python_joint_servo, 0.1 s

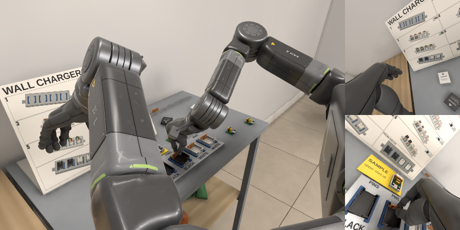R joints 118 13 -114 110 70 -91 119, 480 -55 44, 2 -13 -99, 91 -41 7, 0, tips 15 38 124, 17 51 125, 7 44 67, -10 41 60, -21 41 54. L joints 115 50 -85 97 77 -82 48, 567 239 208, 0 0 -100, -100 0 0, 96, tips 15 12 123, 21 -106 124, 4 -106 125, -13 -107 122, -28 -104 102. Torso joints 208. Base. Camera 232 551 525, 36 -80 -48, -91 -42 3
right.servo_j([2.066, 0.234, -1.985, 1.921, 1.217, -1.583, 2.078])
right.gripper.move(0.000)
right.move_thumb(0.015, 0.038, 0.124)
right.move_index(0.017, 0.051, 0.125)
right.move_middle(0.007, 0.044, 0.067)
right.move_ring(-0.010, 0.041, 0.060)
right.move_little(-0.021, 0.041, 0.054)
left.servo_j([2.015, 0.873, -1.489, 1.699, 1.339, -1.430, 0.835])
left.gripper.move(0.096)
left.move_thumb(0.015, 0.012, 0.123)
left.move_index(0.021, -0.106, 0.124)
left.move_middle(0.004, -0.106, 0.125)
left.move_ring(-0.013, -0.107, 0.122)
left.move_little(-0.028, -0.104, 0.102)
torso.move(0.208)
base.move(0.000, 0.000, 0.000)

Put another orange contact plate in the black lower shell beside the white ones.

right.servo_j([2.057, 0.260, -1.984, 1.940, 1.195, -1.561, 2.095])
right.move_thumb(0.016, 0.043, 0.123)
right.move_index(0.018, 0.046, 0.124)
right.move_ring(-0.010, 0.041, 0.059)
right.move_little(-0.021, 0.040, 0.054)
